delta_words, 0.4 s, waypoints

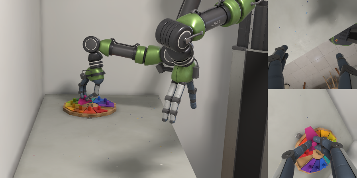R -192 584 1889, -35 92 16, -75 -38 54, 3, tips 0 -9 145, 12 11 147, -12 12 147. L 150 404 1202, 0 100 0, 56 0 83, 126, tips 0 75 145, 12 -74 147, -12 -74 147. Base. Camera 680, 1 28 96, 100 -3 0

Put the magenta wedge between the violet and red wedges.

R right 37 down 9 away 33 tipnear 11 cw 43 tipright 11 close 3t500505498i500495498m500496499 L right 0 B500500500
